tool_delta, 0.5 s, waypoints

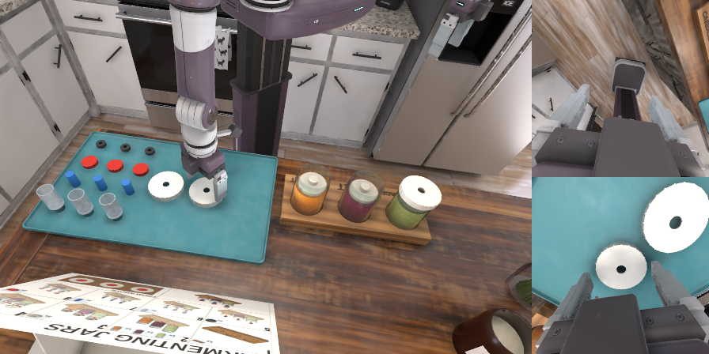R -103 592 470, 0 100 0, -75 0 66, 94. L 493 341 765, 0 100 0, -77 0 -63, 94. Base. Camera 641, 6 76 64, 100 -8 0

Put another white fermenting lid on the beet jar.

R499502529 L500500500500500500500 B500500500
